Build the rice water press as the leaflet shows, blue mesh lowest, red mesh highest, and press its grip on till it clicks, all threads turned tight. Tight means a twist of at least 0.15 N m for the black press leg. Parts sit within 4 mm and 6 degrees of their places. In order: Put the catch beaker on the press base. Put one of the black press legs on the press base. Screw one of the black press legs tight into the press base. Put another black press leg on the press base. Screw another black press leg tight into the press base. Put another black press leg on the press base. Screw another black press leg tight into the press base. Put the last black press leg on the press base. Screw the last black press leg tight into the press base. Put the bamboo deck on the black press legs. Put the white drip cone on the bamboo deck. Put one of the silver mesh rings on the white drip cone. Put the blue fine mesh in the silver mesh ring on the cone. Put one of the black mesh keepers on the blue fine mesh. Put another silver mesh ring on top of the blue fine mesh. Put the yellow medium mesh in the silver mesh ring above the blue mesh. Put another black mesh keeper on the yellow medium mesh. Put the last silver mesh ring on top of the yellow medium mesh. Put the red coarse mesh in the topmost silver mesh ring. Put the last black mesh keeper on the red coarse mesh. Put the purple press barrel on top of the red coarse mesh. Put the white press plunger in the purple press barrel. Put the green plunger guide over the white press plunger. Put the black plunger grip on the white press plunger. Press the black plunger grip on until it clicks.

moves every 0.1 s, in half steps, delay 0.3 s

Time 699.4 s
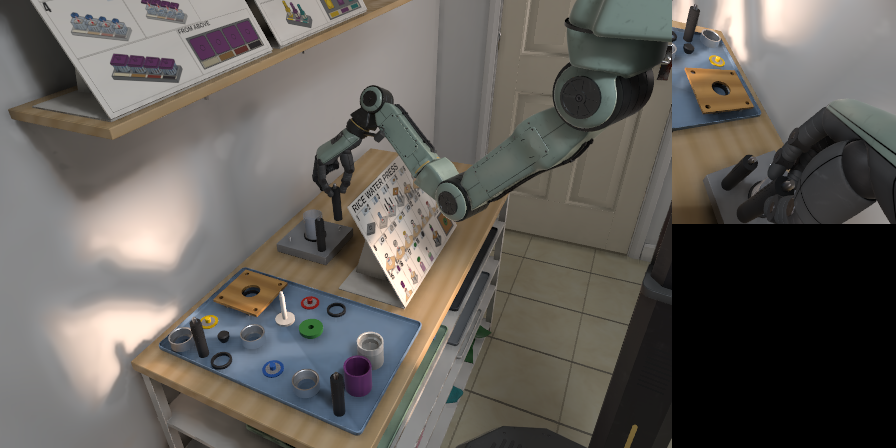C532 R492668564500600500401500488016t520539649i531573650m508575650r487552568e566646509

R495528517
R497510506
hold
hold
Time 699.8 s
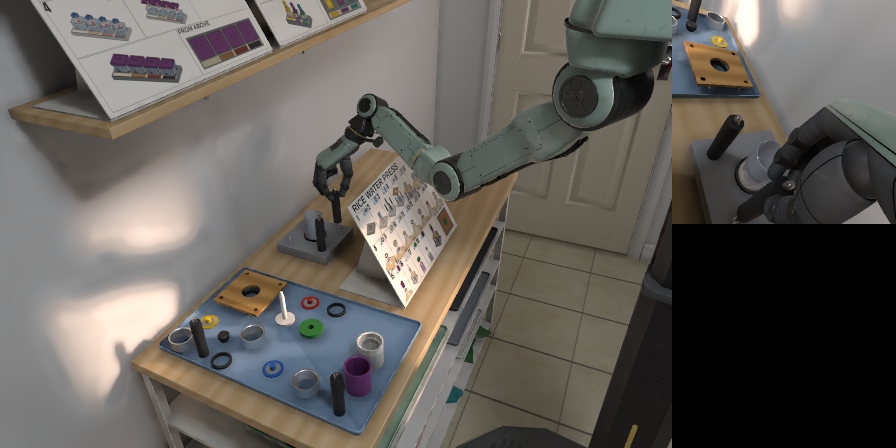C532 R491679576500600499402500480016t520539649i531573650m508575650r487552568e565639517

R508504494499500501500
R514506491497500503500t501510498i499495498m500493497
R510508493497500503500
R504512496
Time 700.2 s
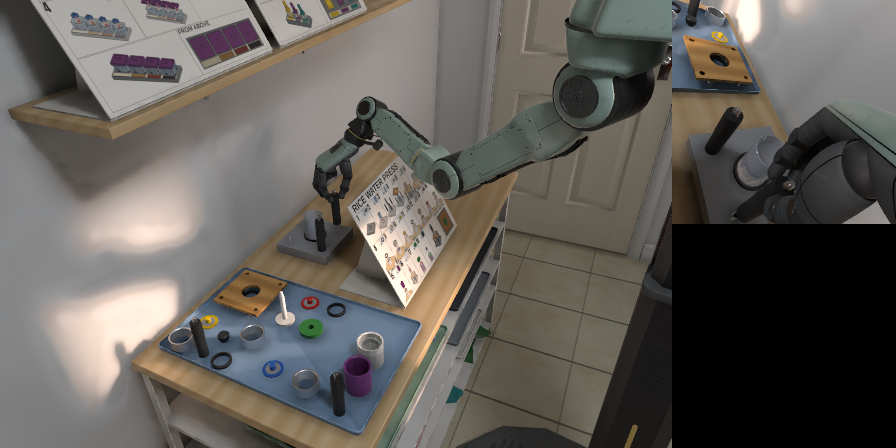C532 R490681577500600500402500480016t520539649i531573650m508575650r487552568e565639517

R501514499
R500514500
R500514500
R500518500
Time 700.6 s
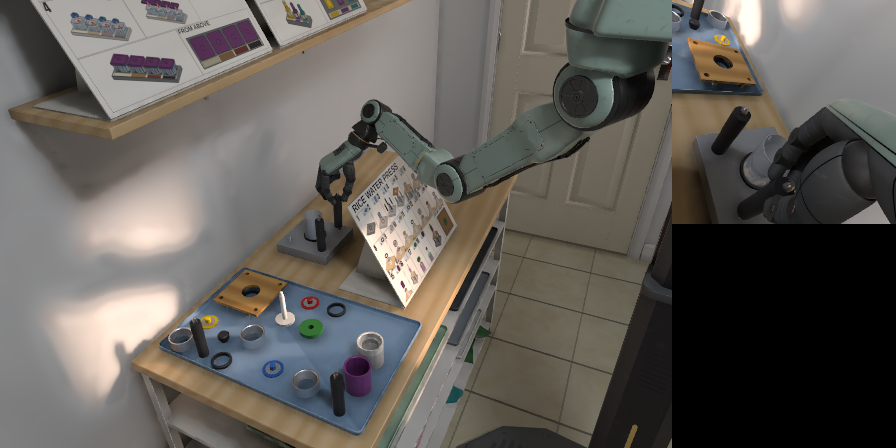C532 R493683576498600499402498480016t519538649i531572650m508574649r487552568e567641516

hold
hold
hold
hold
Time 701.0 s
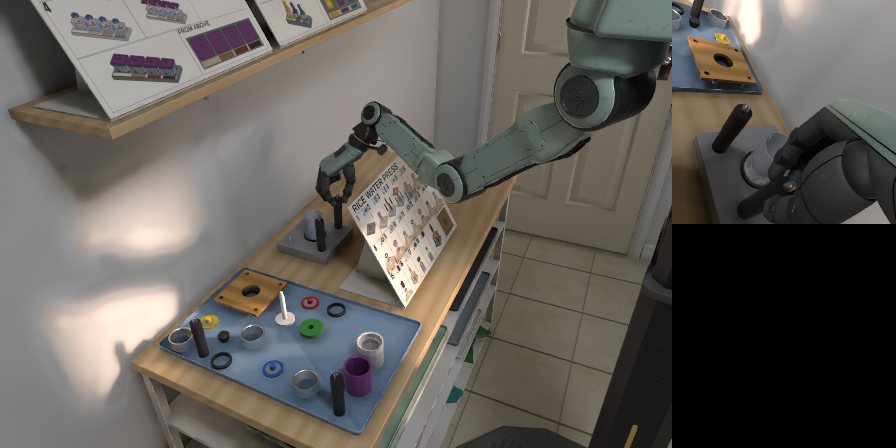C532 R492684576498600499402498480015t520538649i531572649m508574649r487552568e567641516

R501498499
R499486499
R489482503501500499500
R482482504503500497500
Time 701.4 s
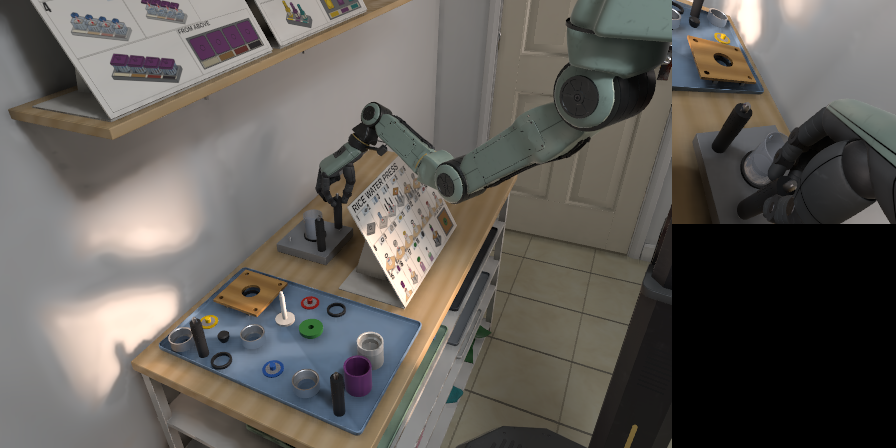C532 R492684576498600499402498480016t520538649i531572649m508573649r487552568e567641516

R487490502
R496496501501500499500
hold
Rt500511496i499497499m500495498
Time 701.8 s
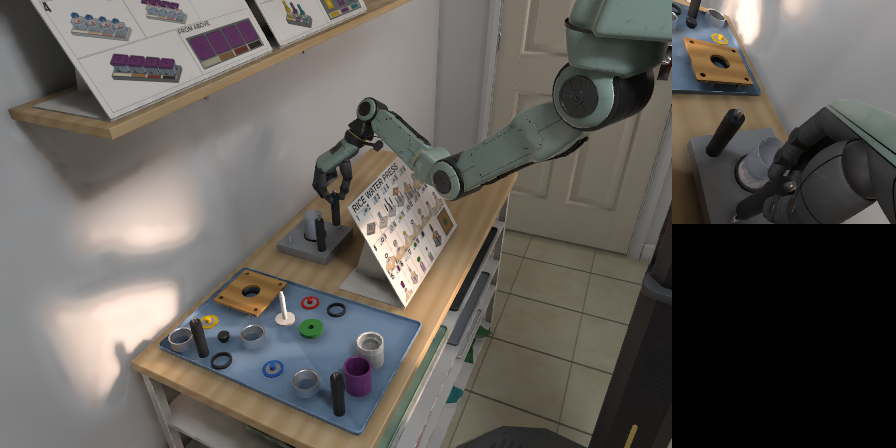C532 R490681577500600500402500480016t520538649i531572649m508574649r487552568e565639517

R501500499
R510504496501500499500
R517508497504500496500
R513510498
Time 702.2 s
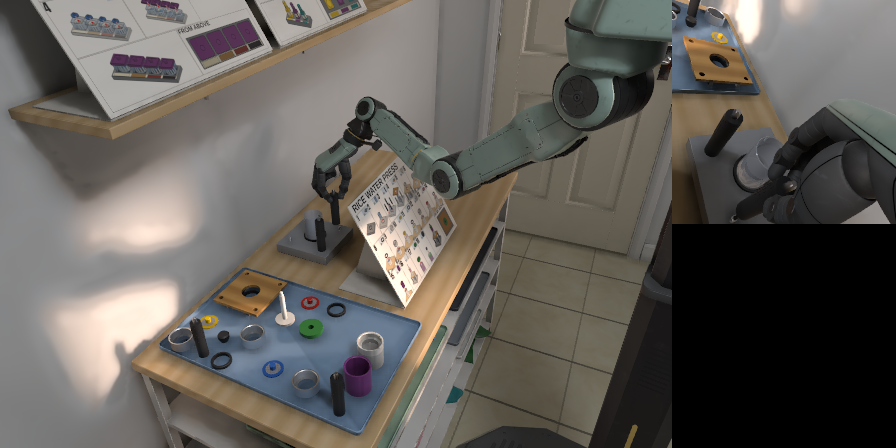C532 R490680577500600500402500480016t520538649i531572649m508574649r487552568e565639517

R504512499
R500512500
R500514500
R500512500
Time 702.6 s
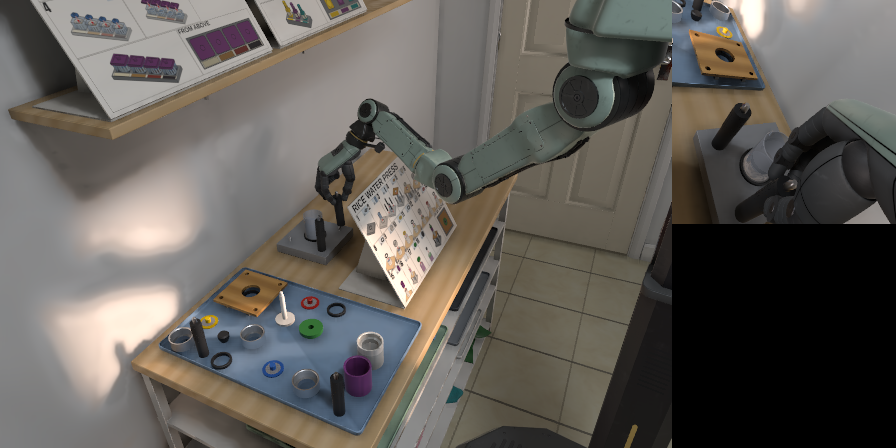C532 R492682576502600502402502480016t520538648i531572649m508574649r487552568e566641515

R501514499
Rt500510498
hold
hold
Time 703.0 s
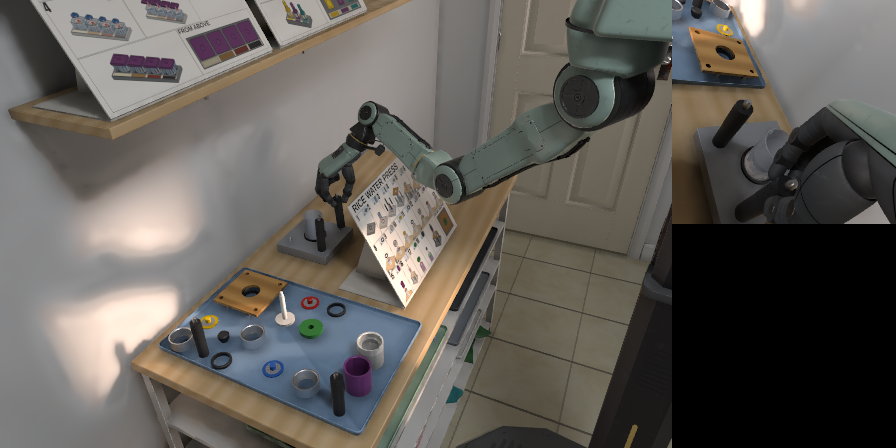C532 R492684576501600502402502480016t520538648i531572649m508574649r487552568e566641515

R501498499
R499486499
R492482503496500501500
R485482504496500504500
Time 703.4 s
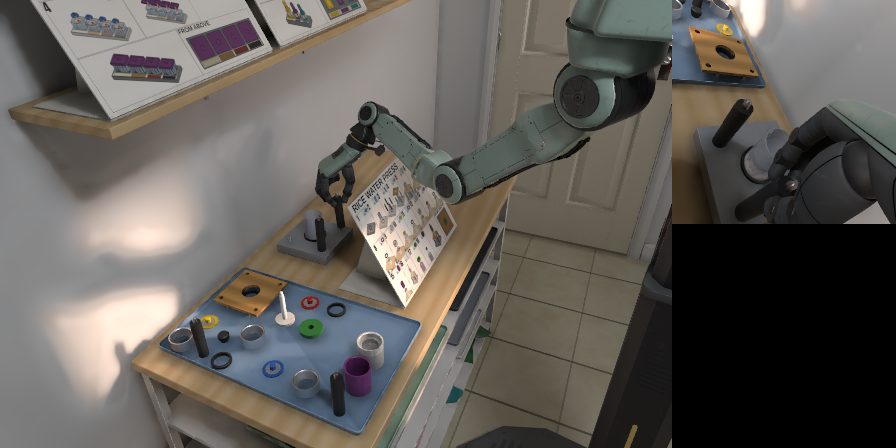C532 R492684576502600502402502480016t519538649i531572649m508574649r487552568e566641515

R492490503
R497496500
hold
hold
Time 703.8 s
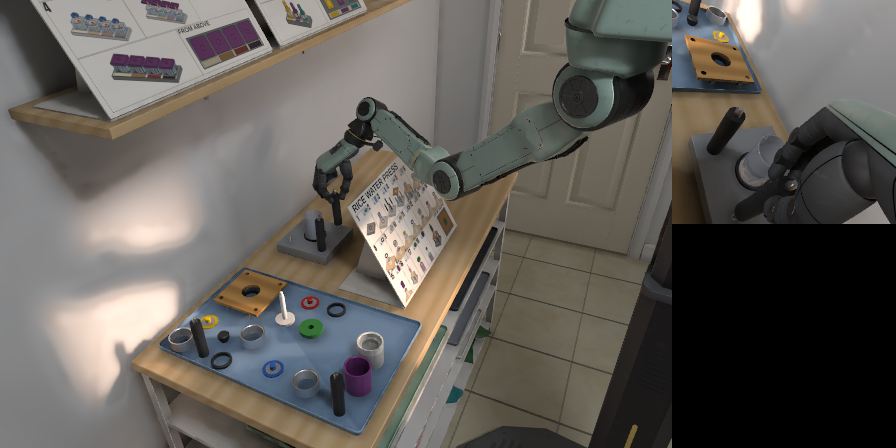C532 R490681577500600500402500480016t519538649i531572649m508574649r487552568e565639517

R504506499
R510514496503500500500
R507516496
R503514497
R500512500
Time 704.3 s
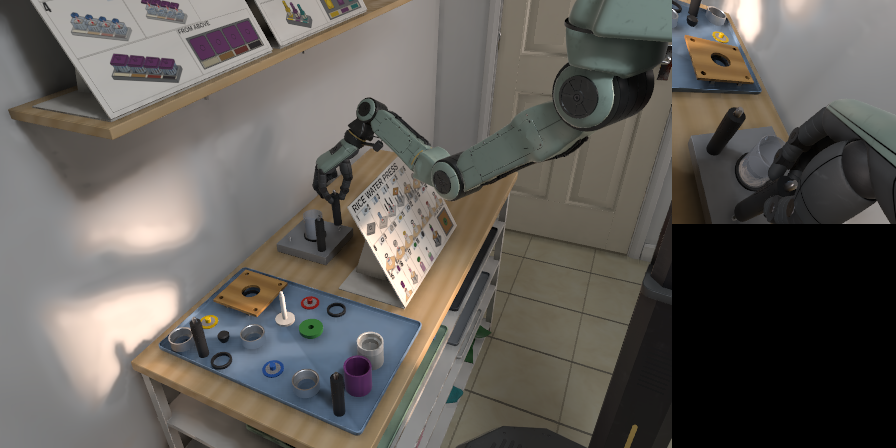C532 R491682577500600500402500480016t519538649i531572649m508574649r487552568e565639517

R500514500
R500512500
R500508500
R497504500t498513497m500498500
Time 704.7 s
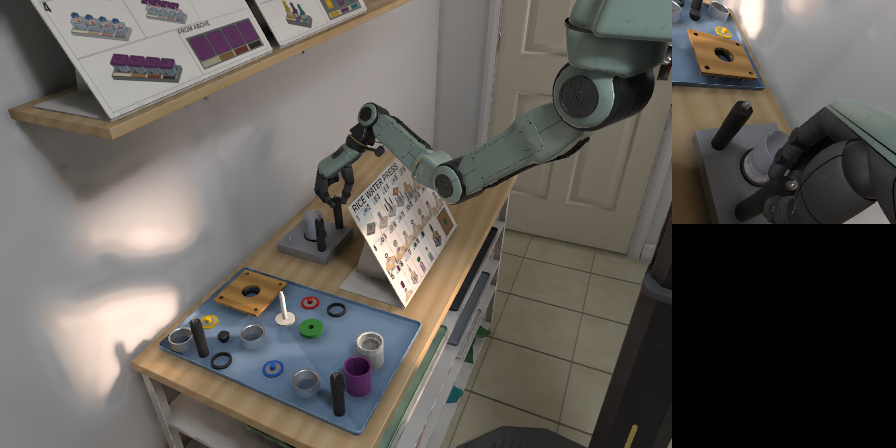C532 R492685576500600501402500480016t519538649i531572649m508574649r487552568e566641515

hold
R496504501
Ri499498500
Rt499509498i500498500
Rt500503500i500499500m500499500
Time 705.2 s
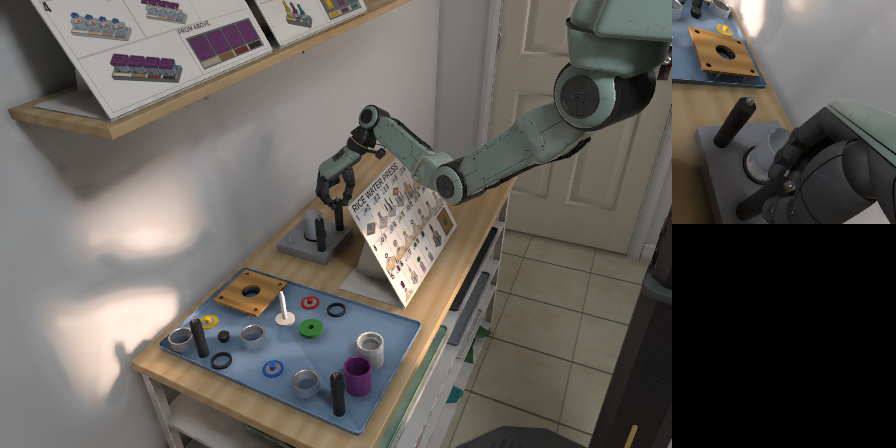C532 R492686576500600501402500480016t520536649i531572649m508572649r487552568e566641515

R496506501t500499500i500500499m500501500
Ri500501500
Rt500500499m500502500
Rt500500499i500502500m500502500
Rt500498500i500503500m500503500
R499500499t499495499i500507500m500507500r500498503
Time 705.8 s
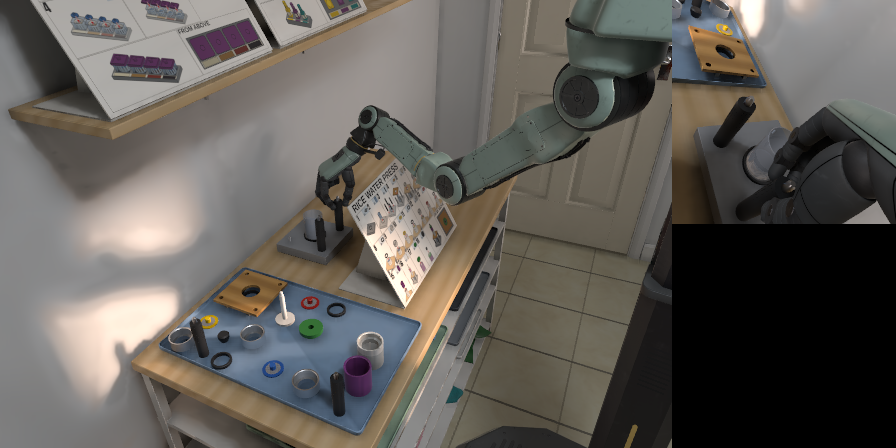C532 R492687576500600501402500480020t520534650i531572649m508573649r487552568e566641515

Rt499493499i500509500m500508500r500497507
Rt499496499i500507500m500507501r500497508
Rt500499500r500498507
Rr500499505
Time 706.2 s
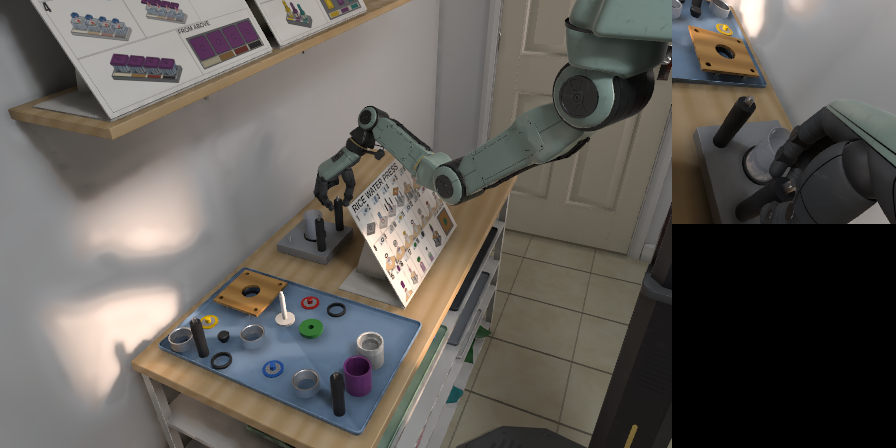C532 R491687576500600501402500480029t520530649i531578650m508578649r487551569e566641515

R496494493t500502500
R490488487497500500500t500501500r500500502
R484490482
R479494479t500501500
